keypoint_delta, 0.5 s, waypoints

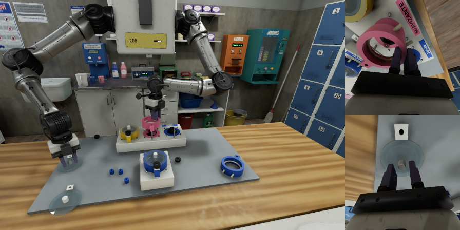R -419 458 524, 0 100 0, 75 0 66, 30. L -78 356 750, 0 100 0, 57 0 82, 12. Base. Camera 504, 1 42 91, 100 -2 0

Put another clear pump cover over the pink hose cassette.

R500510500 L500516500494499490507500509 B500500500
